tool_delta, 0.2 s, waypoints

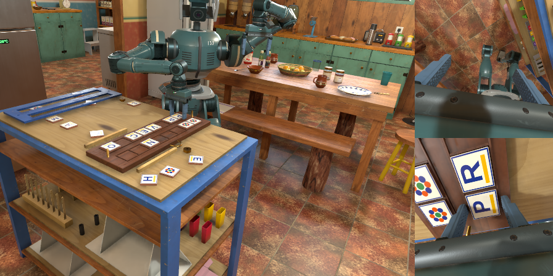R -97 507 1276, 1 100 0, -84 1 55, 60. L 244 247 1474, 0 100 0, -98 0 -20, 110. Base. Camera 557, 3 43 90, 100 -7 0

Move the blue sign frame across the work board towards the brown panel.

R500500497500500500500 L500500500 B500500500
